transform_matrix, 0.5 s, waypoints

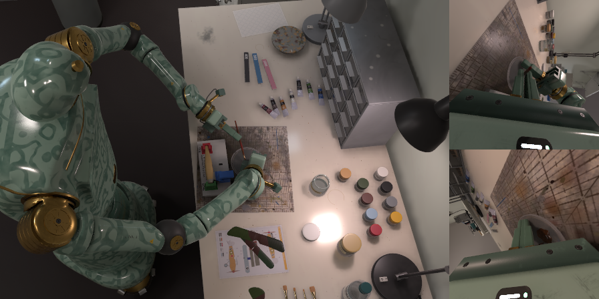R 612 79 17, 27 69 -67, -24 -63 -74, 0. L 539 145 65, 75 -48 -45, 14 -55 82, 4. Base. Camera 422 -522 1354, 5 43 -90, 100 -6 3
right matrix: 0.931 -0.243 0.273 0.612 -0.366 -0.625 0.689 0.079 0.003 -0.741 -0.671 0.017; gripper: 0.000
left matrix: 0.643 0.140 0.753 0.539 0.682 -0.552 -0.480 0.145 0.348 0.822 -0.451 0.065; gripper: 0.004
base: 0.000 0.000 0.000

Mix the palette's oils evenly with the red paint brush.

right matrix: 0.931 -0.249 0.266 0.611 -0.364 -0.635 0.681 0.079 -0.001 -0.731 -0.682 0.009
left matrix: 0.648 0.138 0.749 0.564 0.674 -0.561 -0.480 0.141 0.354 0.816 -0.456 0.064; gripper: 0.000
